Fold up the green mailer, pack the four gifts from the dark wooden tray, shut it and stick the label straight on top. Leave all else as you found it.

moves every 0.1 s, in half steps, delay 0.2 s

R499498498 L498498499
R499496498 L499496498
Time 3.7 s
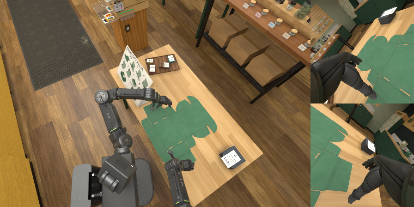C564 R549771277500600500599500516080t513490603i518589604m503590605r489590602l476588586e529696203 L517755370500600500401500484080t513510603i518411604m503410605r489410602l476412586e420724370

R498490499e501492502 L499490498e502492501
R498482499e501484502 L499482496e500482500
R497472497e501472502 L497470497e500472500
R499462496e501462502 L497460497e500462500
R499450496e500452500 L497450497e501454502
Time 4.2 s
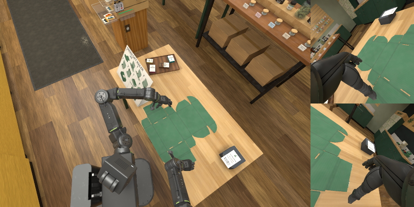C564 R549770277500600500599500516080t513490603i518589604m503590605r489590602l476588586e529695203 L517754370500600500401500484080t513510603i518411604m503410605r489410602l476412586e420723370

R499440498e500446500 L499440498e502446501
R498432499e498442499 L499432498e502444501
R498434499e499442498 L499434498e502444501
R499436496e500442500 L497436497e502444501
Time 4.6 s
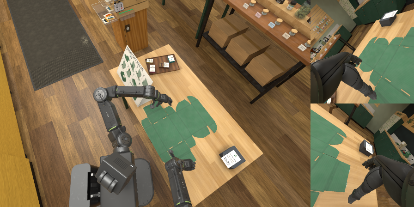C564 R549763277500600500599500516080t513490603i518589604m503590605r489590602l476588586e529688203 L517747370500600500401500484080t513510603i518411604m503410605r489410602l476412586e420716370

R499438496e500442500 L497436497e502442501
R499442496e501442502 L497440497e500442500
R498442499e501442502 L499442498e500442500
R498442499e501444502 L499442498e501444502
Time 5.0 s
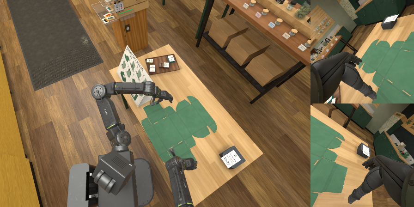C564 R549752277500600500599500516080t513490603i518589604m503590605r489590602l476588586e529678203 L517737370500600500401500484080t513510603i518411604m503410605r489410602l476412586e421707370

R498444499e501444502 L499442498e501444502
R499442498e501444502 L497440497e501444502
R499442496e501444502 L497442497e500442500
R499440496e500442500 L497440497e500444500
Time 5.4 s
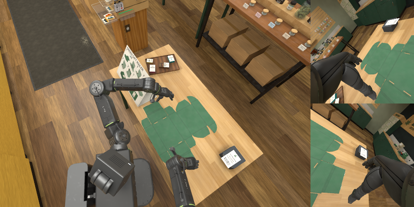C564 R549743277500600500599500516080t513490603i518589604m503590605r489590602l476588586e529669203 L517728370500600500401500484080t513510603i518411604m503410605r489410602l476412586e421698371

R497442497e501444502 L497442497e500444500
R497442497e501444502 L499442498e501444502
R498442499e501444502 L499442498e502444501
R499442498e501444502 L499442498e502444501
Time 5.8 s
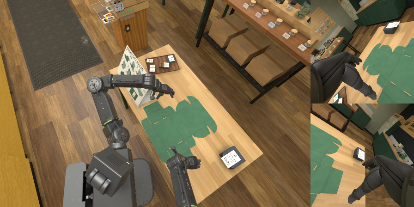C564 R549734277500600500599500516080t513490603i518589604m503590605r489590602l476588586e529660203 L517718370500600500401500484080t513510603i518411604m503410605r489410602l476412586e420689370

R499444498e501444502 L497442497e500444500
R499442496e501444502 L497442497e500444500
R497440497e501444502 L497440497e500444500
R497442497e501444502 L497442497e500444500
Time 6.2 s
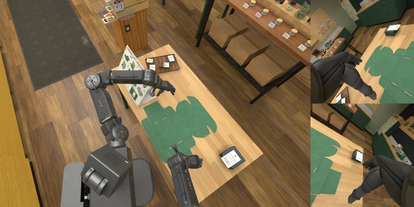C564 R549725277500600500599500516080t513490603i518589604m503590605r489590602l476588586e529651203 L517710370500600500401500484080t513510603i518411604m503410605r489410602l476412586e421680371

R497444497e501444502 L499442496e502444501
R498444499e501444502 L499444496e502444501
R499444498e501446502 L499444498e502444501
R499442498e501446502 L498442499e500446500
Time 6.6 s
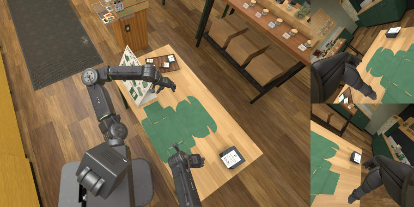C564 R549716277500600500599500516080t513490603i518589604m503590605r489590602l476588586e528642203 L517701370500600500401500484080t513510603i518411604m503410605r489410602l476412586e420671370

R499446496e501446502 L498444499e500446500
R497444497e501446502 L497442497e500446500
R497444497e501446502 L497444497e501446502
R497442497e501446502 L499442496e502444501
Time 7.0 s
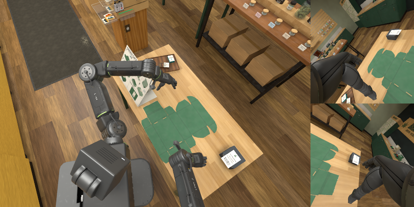C564 R549708277500600500599500516080t513490603i518589604m503590605r489590602l476588586e528634203 L517692370500600500401500484080t513510603i518411604m503410605r489410602l476412586e421663370

R497446497e501446502 L499444496e501446502
R499452496e503448503 L499450496e500446500
R499460496e504452507 L497460497e498448499
R499470498e504464505 L497470497e498460499
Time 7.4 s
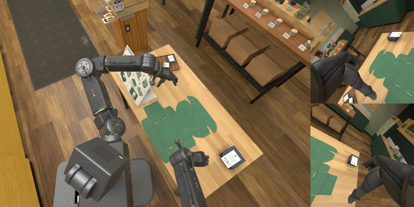C564 R549699277500600500599500516080t513490603i518589604m503590605r489590602l476588586e529625203 L517683370500600500401500484080t513510603i518411604m503410605r489410602l476412586e421654370

R498482499
hold
hold
hold
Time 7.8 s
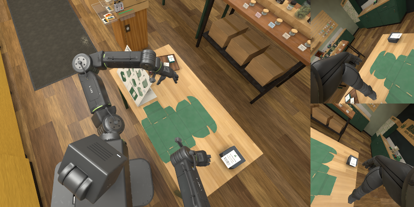C564 R549694277500600500599500516080t513490603i518589604m503590605r489590602l476588586e529619203 L517678370500600500401500484080t513510603i518411604m503410605r489410602l476412586e420647370

hold
Li499500500m500508500r500503501
Li497500500m500529494r500520500l501510505
Li496500500m501547476r501549484l504536503
Li496500500m502543464r502552463l506553484
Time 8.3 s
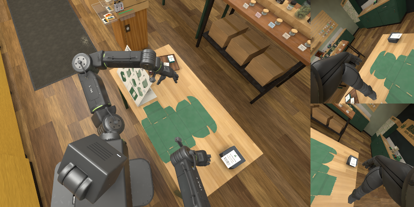C564 R549694277500600500599500516080t513490603i518589604m503590605r489590602l476588586e529618203 L517678370500600500401500484080t513510603i517411604m503415605r489411603l476412586e420647370

Lm502525466r502535457l505544462
Lm501508481
Lm500502493
Lm500500495l500499492
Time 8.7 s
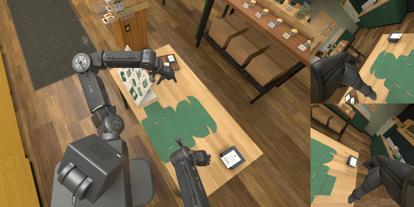C564 R549693277500600500599500516080t513490603i518589604m503590605r489590602l476588586e529618203 L517678370500600500401500484060t513510603i513412604m505463569r491467565l482468564e420647370

Lr500500498l500499497
Ri499500500m500492500r500497501 Ll500499497
Ri497500500m500471494r500480499l501490505 Lr500500498
Ri496500500m501453476r501451484l504464503
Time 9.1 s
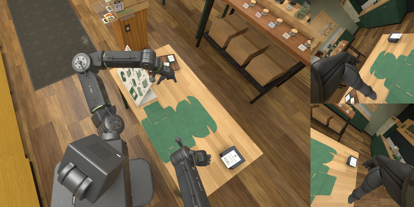C564 R549693277500600500599500516080t513490603i518589604m503589605r489590602l476588586e529618203 L517678370500600500401500484060t513511603i513412604m505463563r492467558l482467551e420647370

Ri496500500m502457464r502449462l506447484
Rm502475466r502466457l505456462 Lr500499499
Rm501492481
Rm500498493r501499489
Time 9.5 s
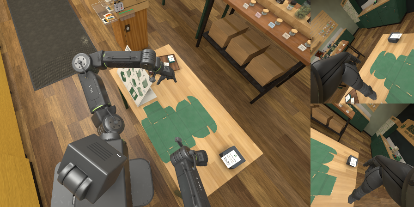C564 R549693277500600500599500516062t513490603i514589604m505540578r491538578l481542583e529618203 L517678370500600500401500484060t513511603i513412604m505463562r492467557l482467550e420647370

Rm500500495r500500498l500501492
Rr500500498l500501497 B500501502
Rl500501497 B503504512
B507510528
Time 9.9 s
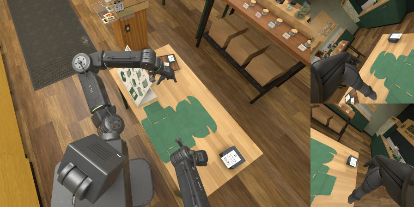C564 R549693277500600500599500516060t513489603i513588604m505537564r492534559l482532552e529618203 L517678370500600500401500484060t513511603i513412604m505463562r492466556l482467550e420647370

Rr500500498 B510516544
R500500506 L500502508 B513521557
B515524565
B515525568
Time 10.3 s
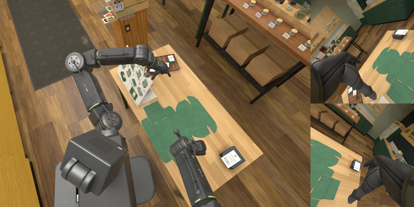C564 R549693292500600501597500526060t513489603i513588604m505537562r492534556l482533550e534618214 L507677381500600500403500475060t513511603i513412604m505463562r492466556l482467550e413647372

B514524565
B512521557
B510516545
B507511529
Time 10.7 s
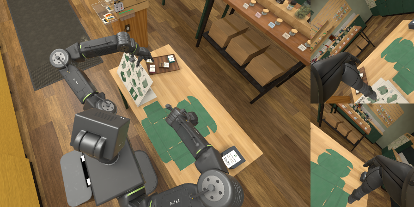C564 R542694325500600500590500544060t513489603i513588604m505537562r492534556l482533550e543618244 L484678405500600499410500456060t513511603i513412604m505463562r492466556l482467550e393647375

B503505513
hold
hold
hold
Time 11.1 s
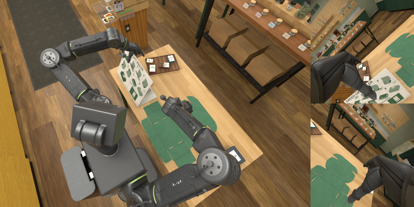C564 R537693336500600500586500551060t513489603i513588604m505537562r492534556l482533550e545618258 L473678411500600500414500450060t513511603i513412604m505463562r492466556l482467550e383647376

hold
hold
hold
hold
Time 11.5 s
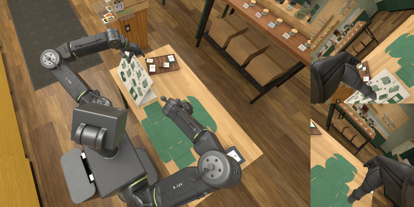C564 R538693335500600500586500550060t513489603i513588604m505537562r492534556l482533550e545618259 L474677410500600500414500450060t513511603i513412604m505463562r492466556l482467550e384647375

hold
hold
hold
hold
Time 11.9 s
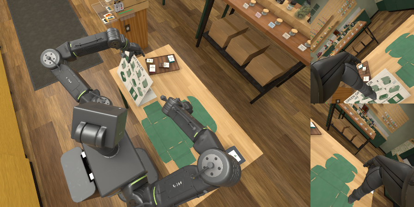C564 R538693335500600500586500550060t513489603i513588604m505537562r492534556l482533550e545618259 L474678411500600500414500450060t513511603i513412604m505463562r492466556l482467550e384647376

hold
R502536472t500505501i500494501 L513542475t500495501i500506501
R505572448499502502500t500509500i500489495 L527584452499498502500t500491500i500511495
R509602426497504505500t500512495i500488491 L538618432497496505500t500488496i500512492
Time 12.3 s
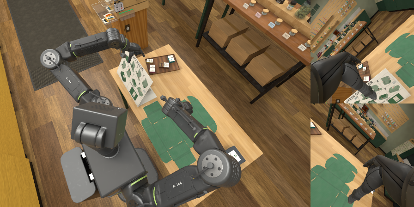C564 R538693335500600500586500550060t513489603i513587604m505537562r492534556l482533550e545618259 L474678411500600500414500450060t513511603i513413604m505463562r492466556l482467550e384647376

R511612417497504505500t500513489i500491489e537542491 L541630423t500487489i500509489
R510618416497504505500t500512487i500493489e538548493 L543634422497496503500t500488487i500508489
R509618418497504505500t500507492i500497494e538556495 L541636423497498503500i500503494
R508618422t500504495i500496496e541566496 L543636427497498503500t500496495i500503496
